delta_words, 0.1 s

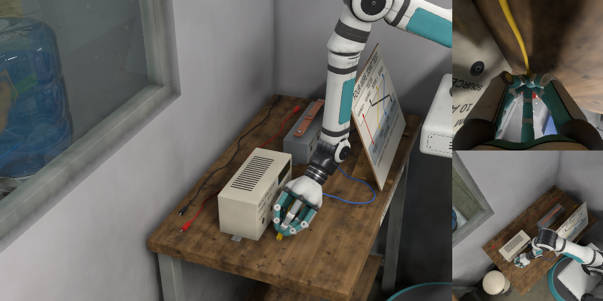R 97 1042 1337, -57 67 -47, 42 -25 -87, 6, tips 0 -12 146, 6 -2 142, 7 10 146, -5 8 145, -9 -4 145. Base. Camera 1069, -2 51 86, 100 5 0

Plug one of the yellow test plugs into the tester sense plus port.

R right 12 near 6 tipnear 1 tipright 2 close 6t500506496i497501498m494492494r504493495l507503495
